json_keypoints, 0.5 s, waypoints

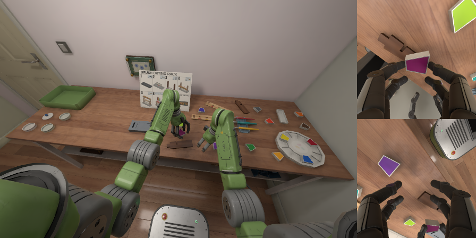R 488 -107 87, 8 11 -99, -78 63 1, 59, tips 18 -38 147, 18 38 147, -18 38 147, -18 -38 147. L 541 37 90, -21 -29 -93, 81 -59 0, 43, tips 18 30 147, 18 -30 147, -18 -27 146, -18 27 146. Base. Camera 112 9 712, 66 8 -75, 12 -99 0
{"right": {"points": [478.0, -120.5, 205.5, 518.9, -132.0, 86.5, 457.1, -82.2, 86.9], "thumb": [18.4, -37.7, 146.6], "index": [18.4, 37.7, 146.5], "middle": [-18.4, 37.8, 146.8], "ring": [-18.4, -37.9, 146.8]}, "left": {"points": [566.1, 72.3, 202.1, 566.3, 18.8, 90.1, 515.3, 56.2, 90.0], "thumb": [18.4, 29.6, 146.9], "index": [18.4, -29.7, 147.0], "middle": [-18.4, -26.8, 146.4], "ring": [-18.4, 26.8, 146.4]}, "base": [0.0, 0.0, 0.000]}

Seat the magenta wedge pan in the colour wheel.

{"right": {"points": [481.5, -137.3, 201.5, 516.8, -167.6, 84.0, 490.6, -92.4, 83.7], "thumb": [18.4, -37.6, 146.6], "index": [18.4, 38.1, 146.5], "middle": [-18.4, 38.2, 146.8], "ring": [-18.4, -38.2, 146.8]}, "left": {"points": [565.9, 72.3, 202.5, 560.1, 23.3, 90.5, 521.2, 51.8, 90.4], "thumb": [18.4, 27.2, 146.0], "index": [18.4, -26.8, 146.3], "middle": [-18.4, -26.6, 146.4], "ring": [-18.4, 26.6, 146.4]}}
